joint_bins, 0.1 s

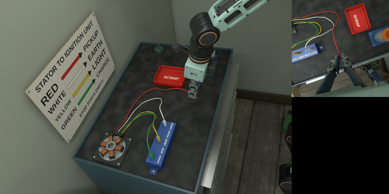R joints -39 24 -11 101 -5 47 32, 499 228 1066, 19 -6 -98, 0 -100 6, 9. Torso joints 424. Camera 264 782 1742, 43 -53 -74, -88 -43 -20

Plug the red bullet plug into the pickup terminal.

113 127 121 133 114 117 151 0 128
